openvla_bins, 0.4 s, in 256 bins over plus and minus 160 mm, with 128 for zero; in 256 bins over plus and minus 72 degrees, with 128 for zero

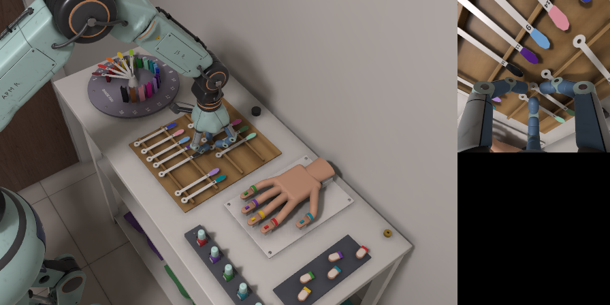R -45 -21 1315, 0 64 77, 68 -57 47, 21, tips 0 -19 133, 16 10 133, -16 9 132. Base. Camera 1829, 0 -64 -77

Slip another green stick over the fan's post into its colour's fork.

128 133 135 128 128 128 38 128 128 128 128 128 128 128 128 128 128 128 128
